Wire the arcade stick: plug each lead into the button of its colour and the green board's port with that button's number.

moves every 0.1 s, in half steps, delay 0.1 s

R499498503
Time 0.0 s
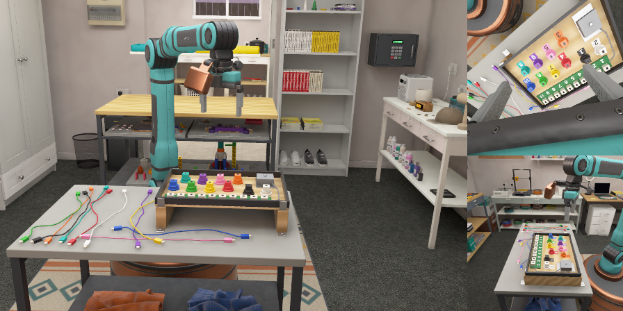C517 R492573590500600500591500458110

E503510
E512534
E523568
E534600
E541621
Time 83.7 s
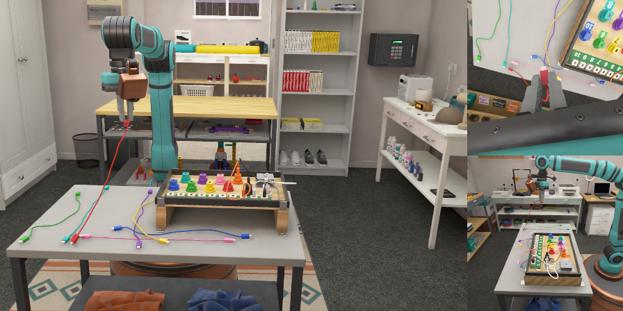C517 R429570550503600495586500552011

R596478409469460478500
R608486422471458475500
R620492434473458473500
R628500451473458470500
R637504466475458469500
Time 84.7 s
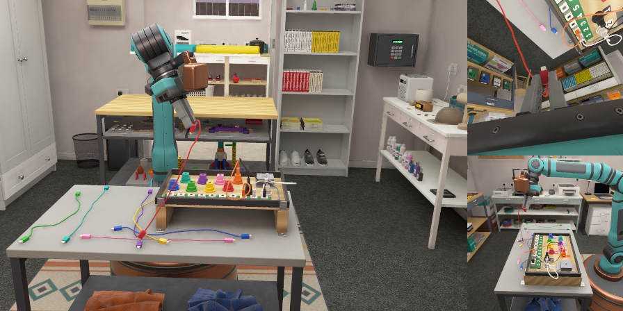C517 R478570530548585476544500590011

R640564532488460464500
R611592547491462465500
R578616559493464466500
R545640558494466469500
R523652550496470470500
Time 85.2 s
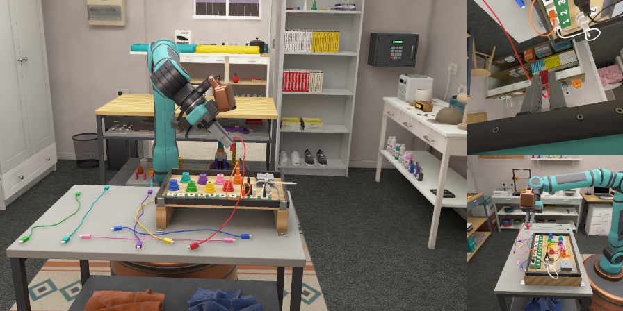C517 R501585537571570486519500598011

R510644535498476476500
R503624524500482482500
R499590514499488490500
R499560508
R498532506
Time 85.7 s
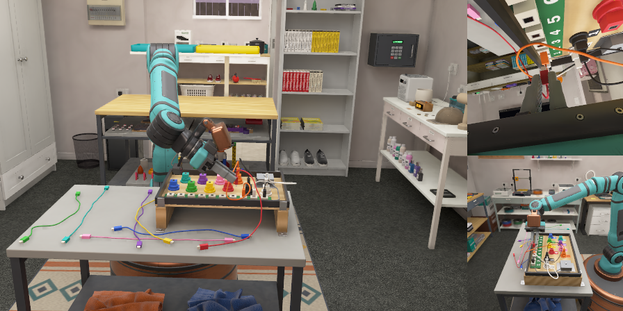C517 R503611543581559496505500600011

hold
hold
hold
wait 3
R492498502
R484500505
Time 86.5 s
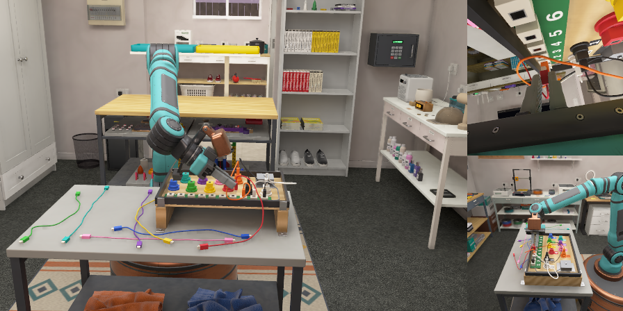C517 R503614543581559497504500600011

R484506505
R490512504
R496516502
R498516502
R498518502
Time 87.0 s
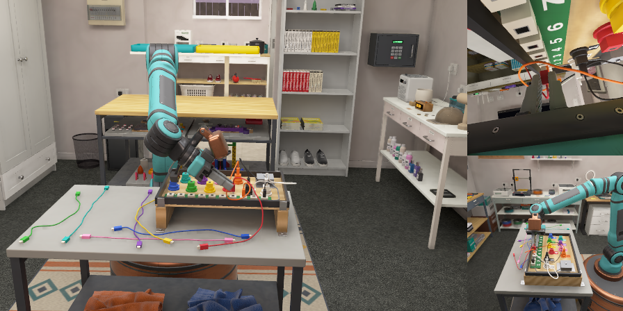C517 R501615544581559497504500600011

R500518502
R502522502500500502500
R504526502
R504524502
hold
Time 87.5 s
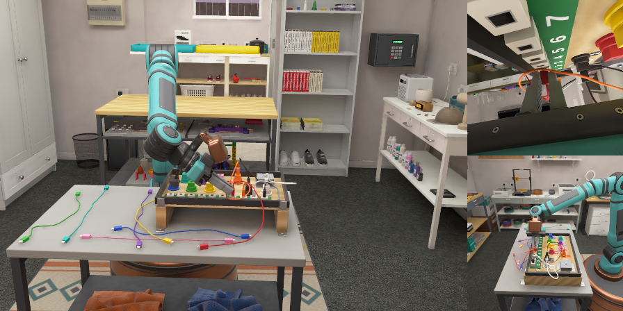C517 R501619544581558497504500600012

R502506502
R500496502500500502500
R498494502
hold
hold
hold
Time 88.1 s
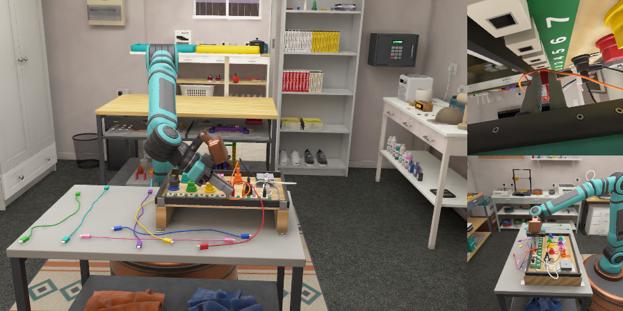C517 R501619544581558497504500600011

R500494502500500500510
hold
hold
R498496502
R496484502
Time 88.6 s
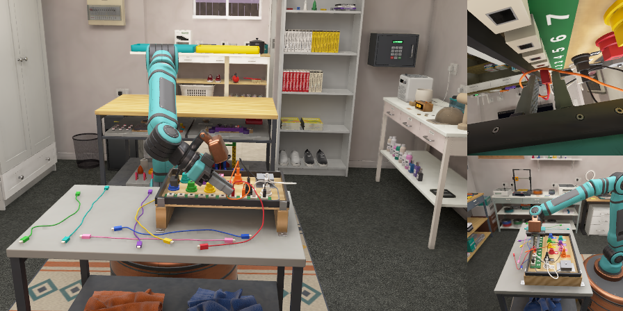C517 R501619544581559497504500600021

R490464502
R482440499500498506500
R476420493501496520500
R475412479499492538500
R477414461500486558500
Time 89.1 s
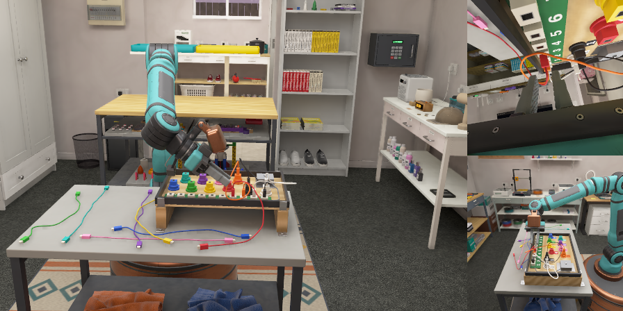C517 R498610543578563498502500600021

R481434440497482572500
R486462424496482580500
R490492418494482584500
R491514419491482586500
R486530423489480585500
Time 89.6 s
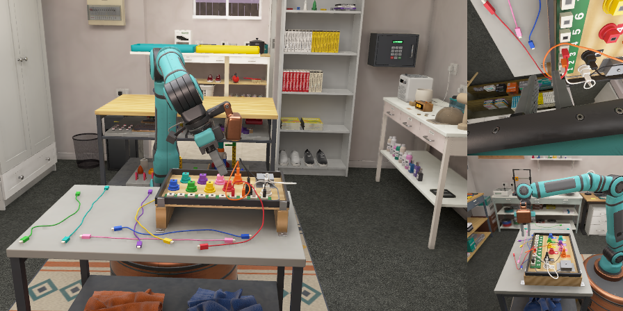C517 R495601530539592504490500600021

R484540428487480587500
R483552435484480587500
R483562443482480586500
R485572452480480582500
R488578463479480577500
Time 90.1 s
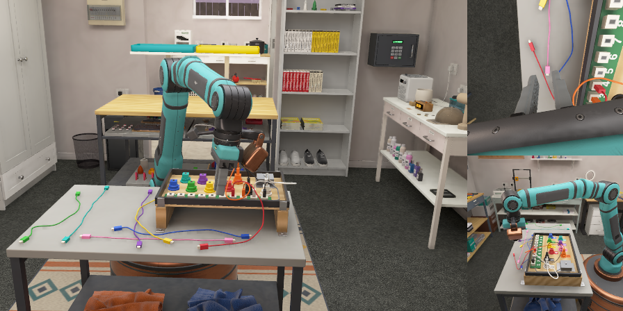C517 R492611516482598496477500597021

R490582473479482567500
R495578482483486555500
R497568491486490540500
R499552497492492525500
R497534501
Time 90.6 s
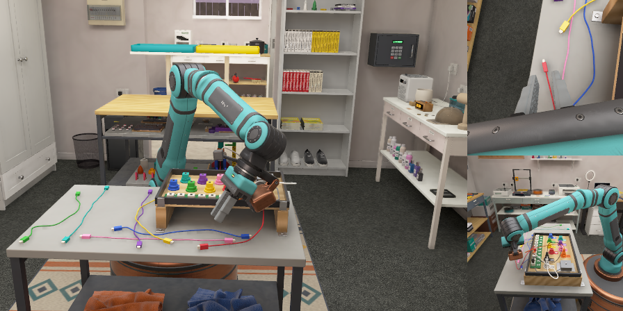C517 R491626511446582481468500595021

R497518501498498506500
hold
hold
hold
hold
R490506499500500500496
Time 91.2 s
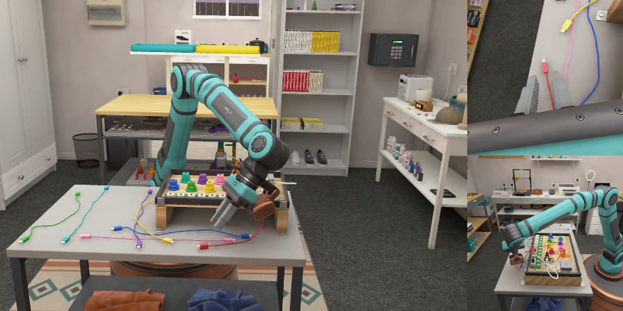C517 R491629511443580480467500594021

R479518495
R466532488500502500500
R461542484
R469550487
R479552493
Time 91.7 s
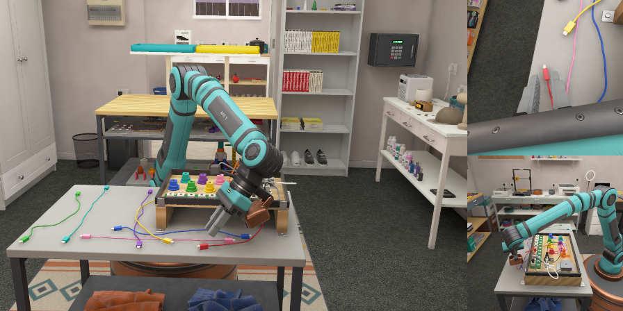C517 R486635508443580480467500595017

R490542499
R496528501
R499516504
R499506504
hold
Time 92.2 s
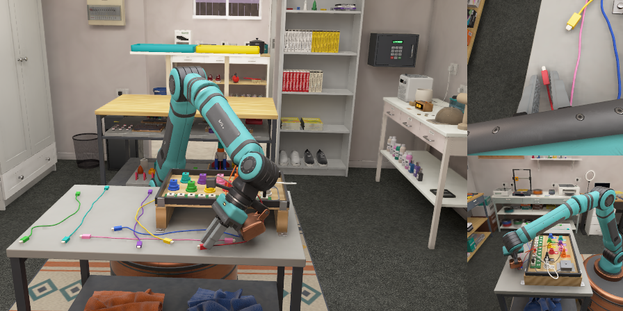C517 R484642508443580480467500595017

hold
R499496502500502500482
hold
hold
hold
hold
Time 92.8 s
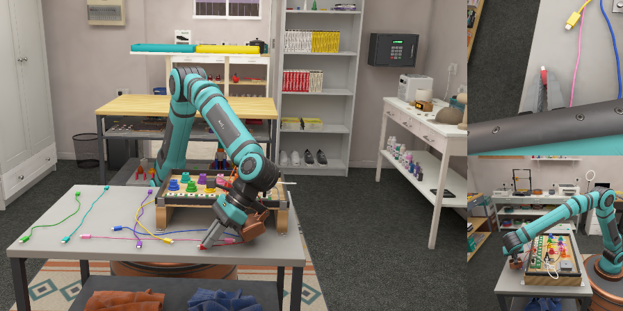C517 R484642508443580481468500595008

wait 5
R502476507499502496500
R505456510500506494500
R510430516502516486500
R514416521505526477500
R522404530506540466500
R528400536507550458500
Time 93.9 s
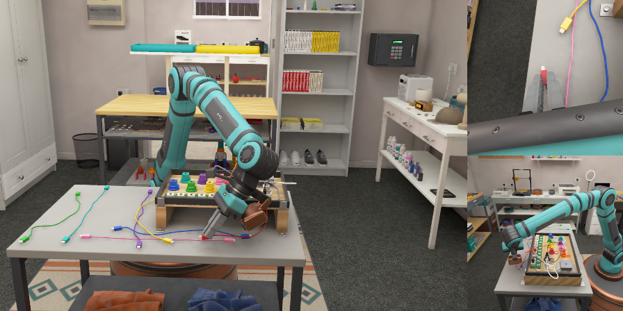C517 R486634509446583485475501597008

R534402544504558452500
R538408547501560448500
R542416550497562446500
R542424553492562446500
R545432555488564447500
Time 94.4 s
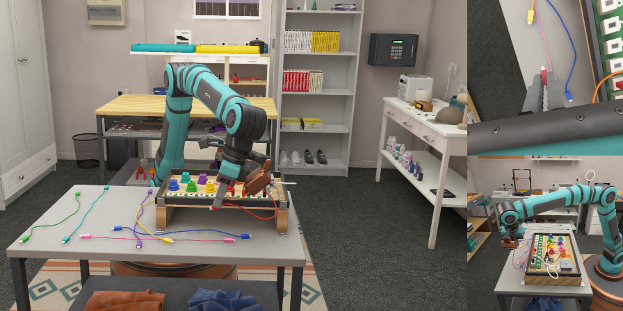C517 R492617517473596502512501599008

R547440558483564448500
R545444559479564450500
R541448563474564452500
R536450567470564455500
R530452571465564456500
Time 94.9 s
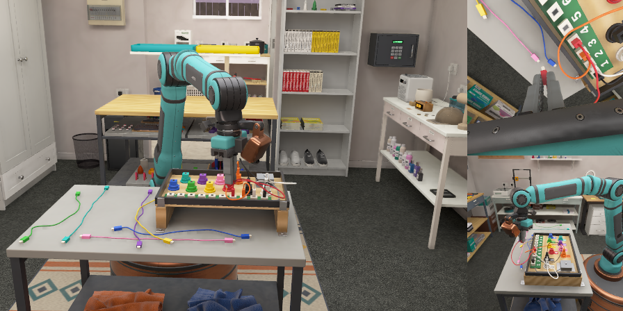C517 R501605528507600495553501585008

R522456576460564460500
R514460581456564464500
R502466589455562469500
R491472591454562472500
R478484590455560478500
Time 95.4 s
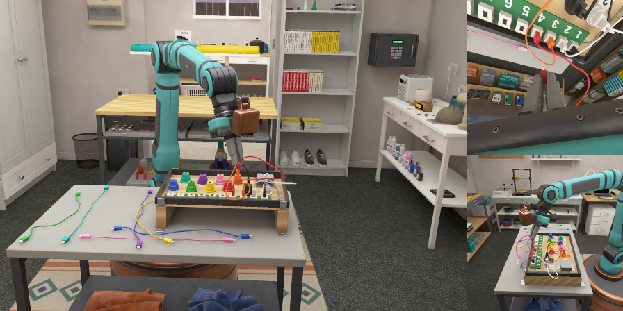C517 R505597542523590462584501554008

R472494589456558481500
R471512581458552487500
R473530571459546491500
R476546562463542493500
R481560547466538496500
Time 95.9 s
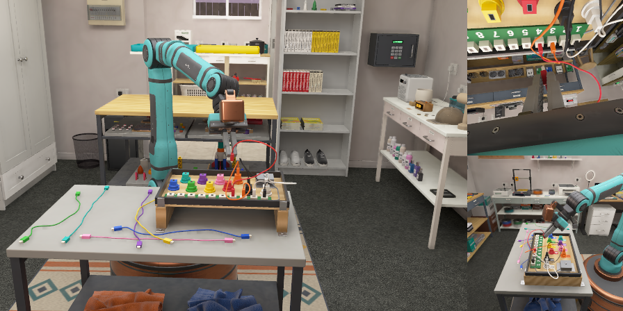C517 R500597558512571430598501518008

R488570535470534496500
R492564522478526498500
R498552512
R498530506
hold
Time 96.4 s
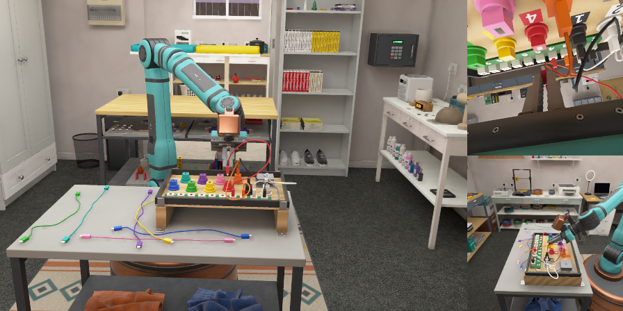C517 R498610565497557418600500497008

R498504502
hold
hold
hold
hold
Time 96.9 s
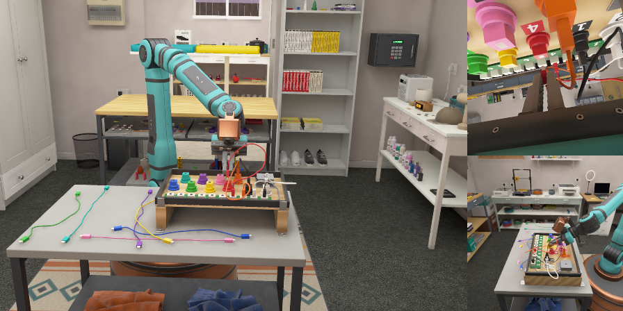C517 R498612565497556417600500496008

hold
R501498514
R503500522
R503504524
R503510516
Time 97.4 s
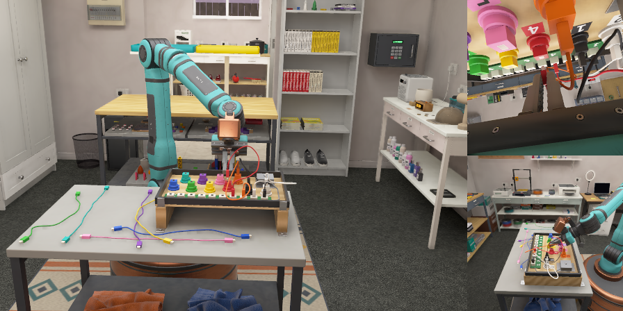C517 R498612566496556417600500496008

R502514508
R502516504
R500518502
R498520500
R498522498502500500500
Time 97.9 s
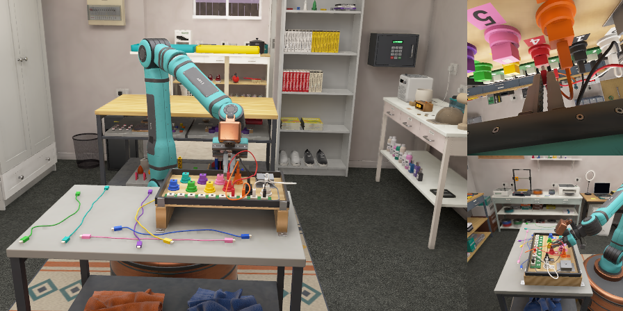C517 R499615568496556417600500496008

R498526498
R500524496
R500518498
R500508500
R500498502502500500500
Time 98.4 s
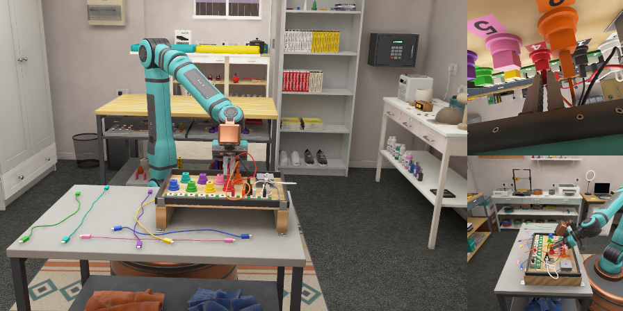C517 R499617568497555417600500496008

R500494502
hold
hold
hold
R500494502498500500510
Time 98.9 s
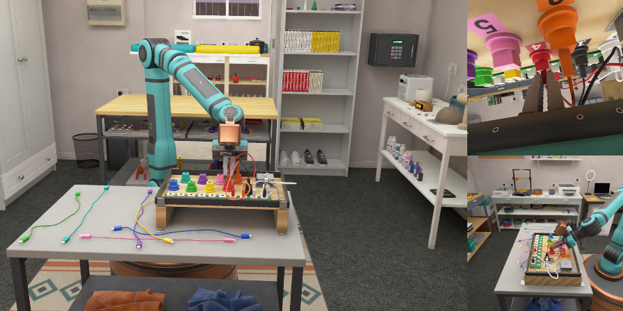C517 R499617568497557418600500496008

hold
hold
hold
R496488506
R496468510
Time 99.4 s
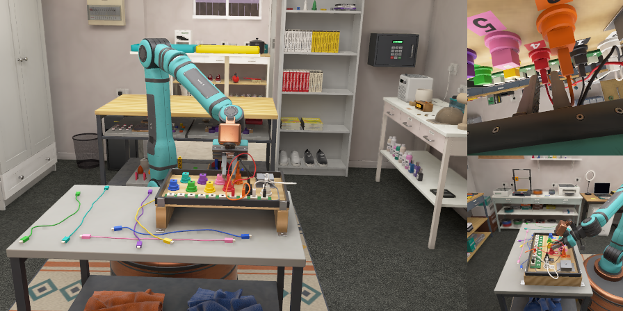C517 R499616568497556417600500496018

R486442511504498500500
R474420507510492500500
R456416496518484499500
R439428482524478501500
R428442469528472502500
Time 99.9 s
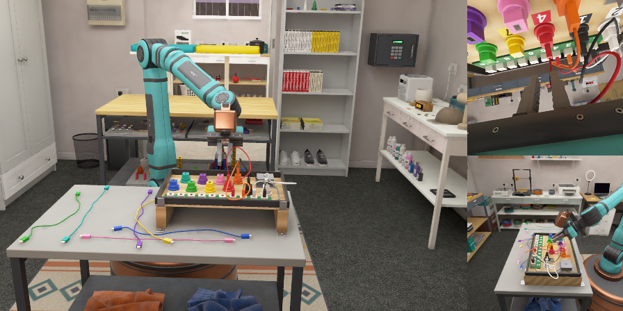C517 R494605568500561421600500501018

R423458461530470503503
R420472456534466504500
R420482452536464505500
R417490446541460510500
R410496440544454512500
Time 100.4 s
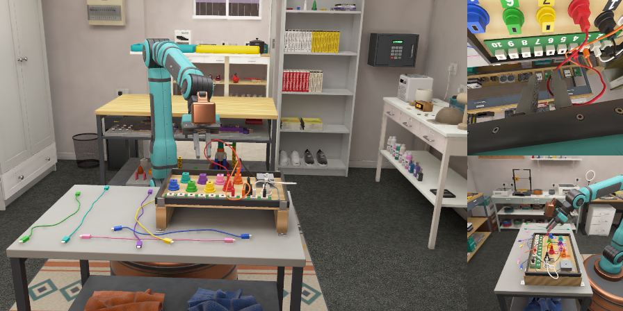C517 R479599560513578438598501521021

R406502438549450518500
R402506436550446522500
R402508438550446526500
R399512441550444530500
R401516443549446535500
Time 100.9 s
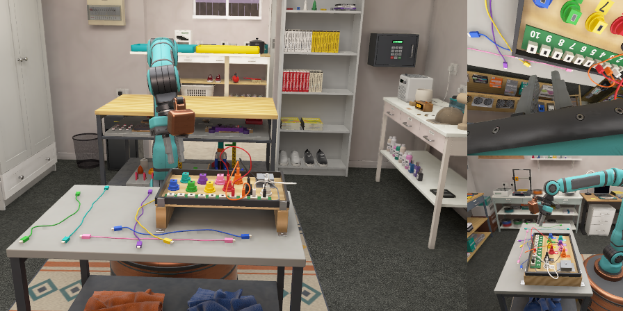C517 R460600547516595472585501553021

R400518444546446539500
R401522444542446544500
R399524445539446547500
R399528444535446549500
R395532443531448552500
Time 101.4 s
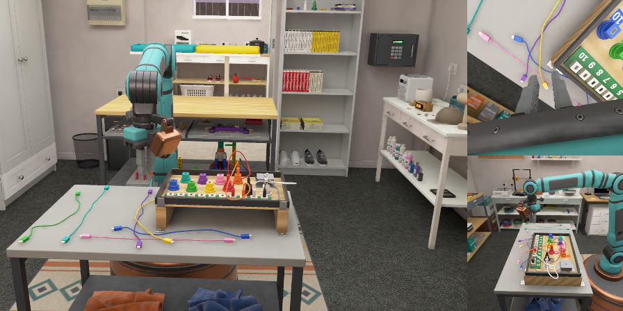C517 R441604536494600504560500580021

R394540444527448554500
R392550443524448556500
R400562447520452553500
R410572451514456548500
R430578462510464541500
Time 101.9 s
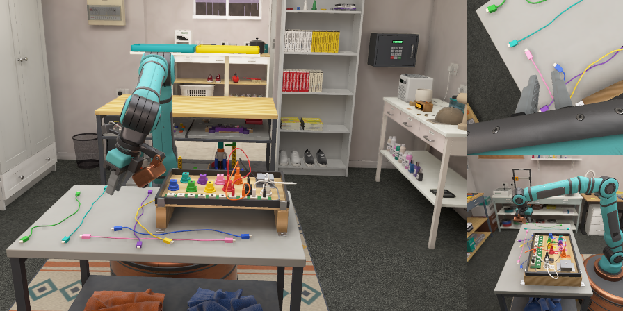C517 R422613525462591513532500595021

R449576473505470534500
R470566484501480524500
R484548493501486514500
R494530499
hold
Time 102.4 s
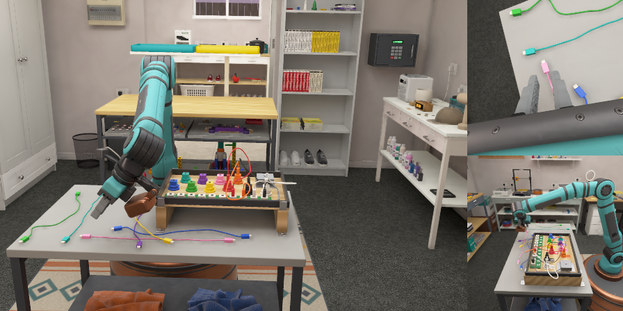C517 R412628520441580508513500599021

R500504502
R500498502498500500500
hold
hold
R488508503500498500500
R476520505500496500500
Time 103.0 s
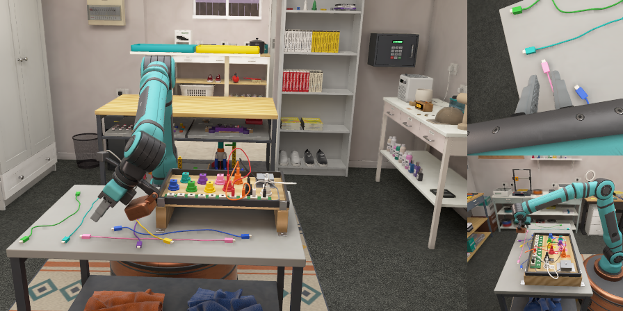C517 R412629520440580507512500599021

R461534507500494500500
R455544507500492500500
R462550506
R478554504
R490544503
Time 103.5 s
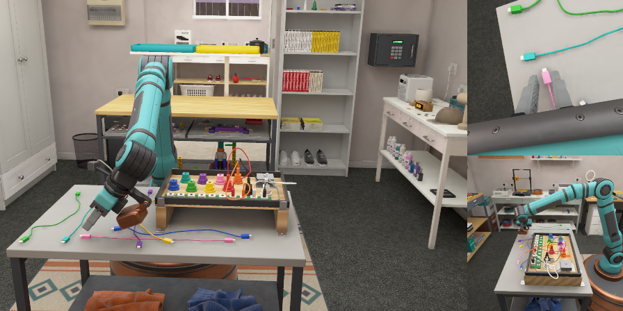C517 R406636520440580505509500600021

R496532502
R498518502
hold
hold
hold
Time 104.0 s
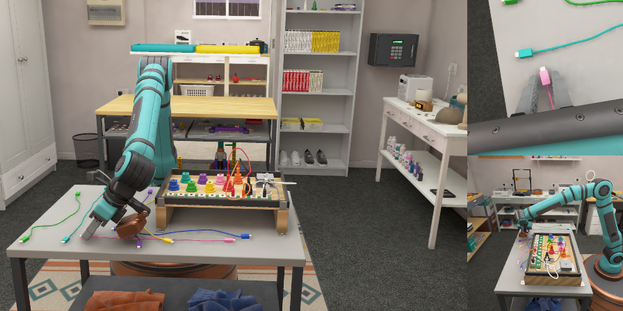C517 R404643520440580505508500600021

R498496502500500500479
hold
hold
hold
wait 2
R500476502498500498500
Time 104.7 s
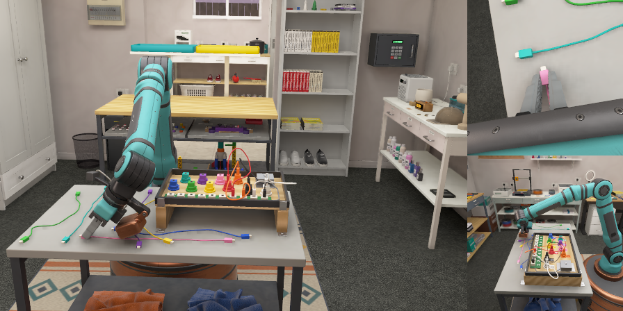C517 R404643520440580505508500600011

R500450502498500496500
R502418502497500492500
R502394502499500488500
R504366500499500482500
R508344499498500476500
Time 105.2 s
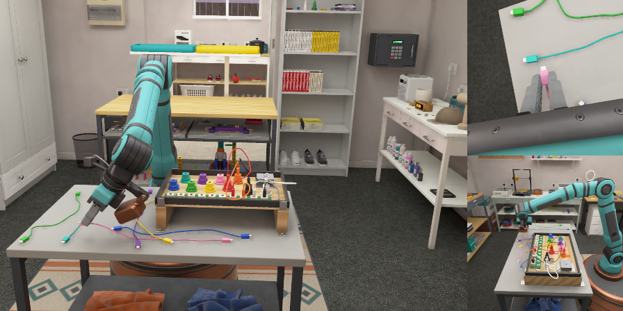C517 R405631520444582504508500600011

R512328497498498470500
R516324497497498466500
R516322495497498464500
R520324494497498462500
R529328492497498460500
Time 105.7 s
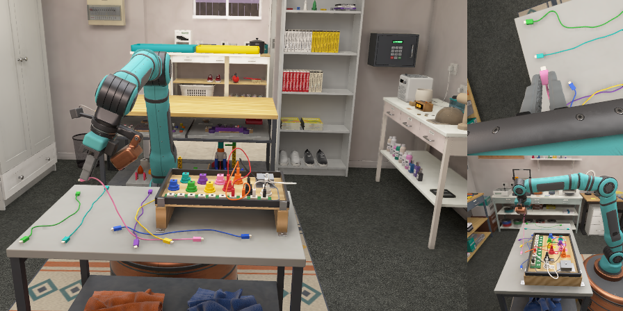C517 R407598519462592503507500600011

R543334489497498458500
R565348487497500456500
R587366484497500456500
R613394480497498456500
R631422479497498456500
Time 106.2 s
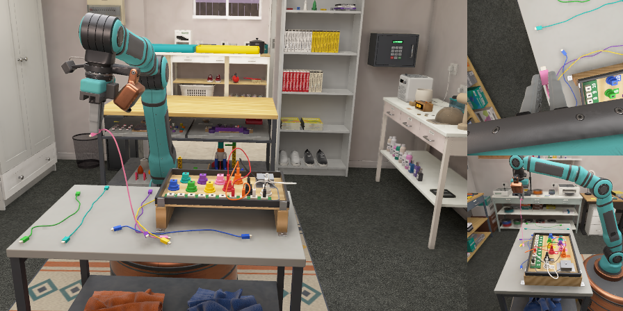C517 R419568516490599500507500600011

R643454478499498454500
R649478479499498454500
R651500481499500454500
R651512485497500456500
R650524490498500456500
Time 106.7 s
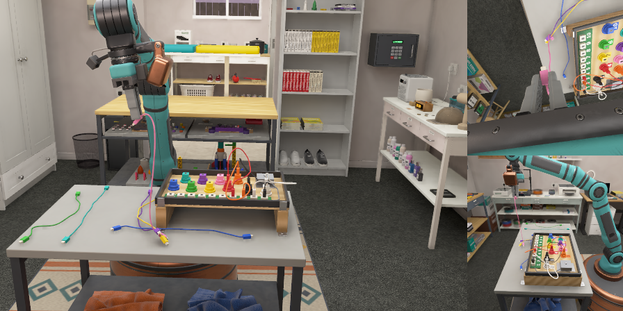C517 R447561511519598499506500600011

R648534496498500456500
R644550502498500456500
R641562511498500456500
R635574521498500458500
R628586532498500458500
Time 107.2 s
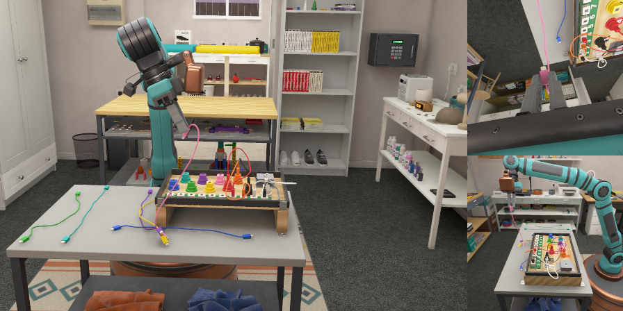C517 R475569511546589498505500600011

R619594553498500460500
R603598574498500460500
R575592605498500462500
R545588628499500464500
R515598636499500468500
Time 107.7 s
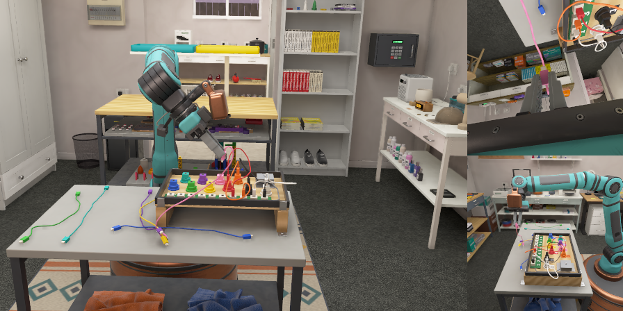C517 R496587523568573497504500600011

R499610624499500470500
R494616590501500476500
R494610558501500482500
R497588530
R497562516
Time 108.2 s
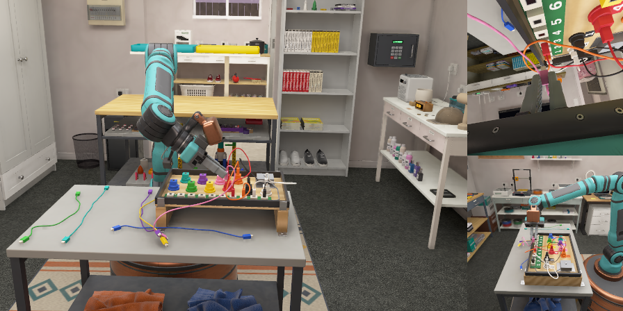C517 R496608542580560497504500600011

R498534508
hold
hold
R498498502
hold
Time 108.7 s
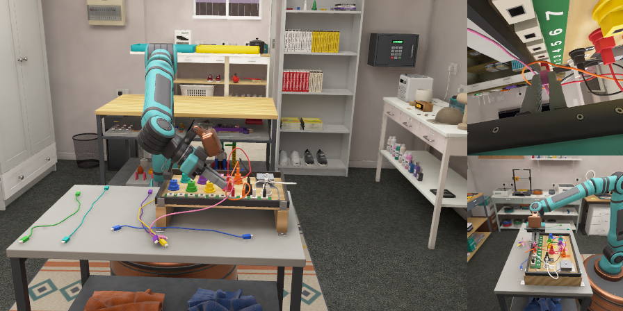C517 R496614544581559497504500600011

hold
hold
hold
R498496502
R490496502500494498500
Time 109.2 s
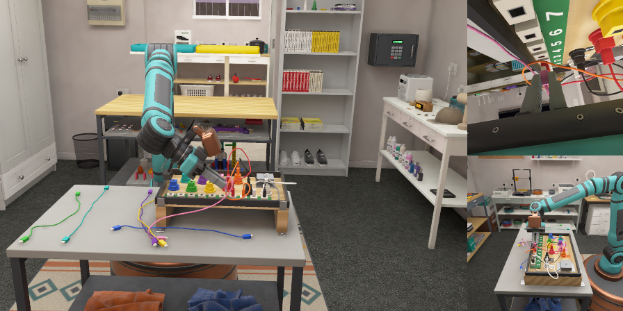C517 R496614544581559497504500600011

R482498505500490498500
R484506505
R490512504
R496516504
R498516502
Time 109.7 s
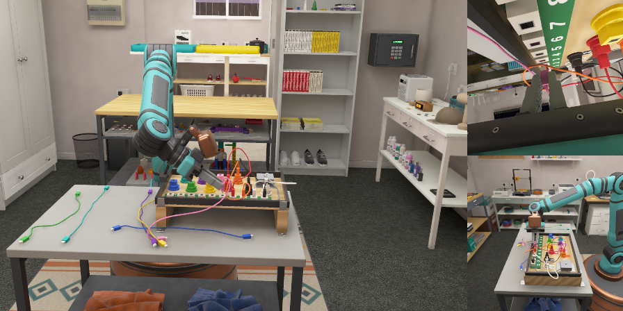C517 R494615544581559500500500600011

R500518502498500502500
R502520502
R502522504
R504526502500500504500
R504526502
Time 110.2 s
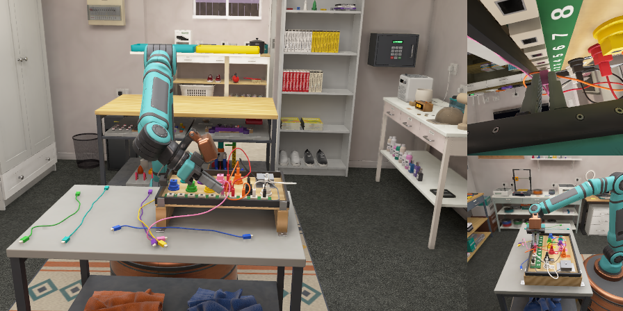C517 R494618544581558500500501600011

hold
R502506502500500502500
R500496502
R498492502
hold
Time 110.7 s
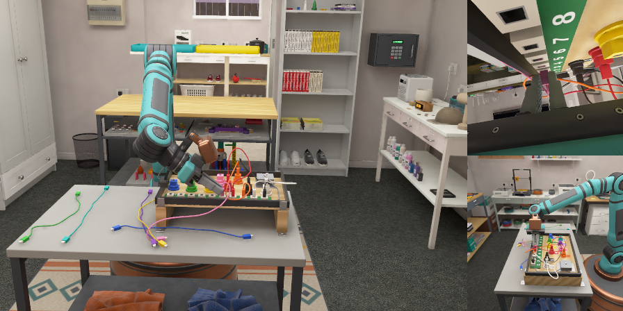C517 R494619544581559500499500600011

R498492502500500500500
hold
hold
hold
hold
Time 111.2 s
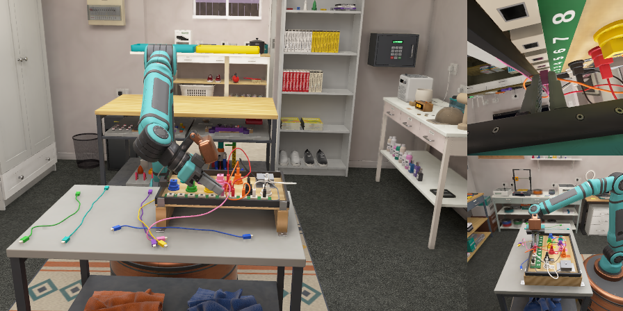C517 R494619544580559501499500600011

R498492502500500498510
hold
hold
hold
R500496502
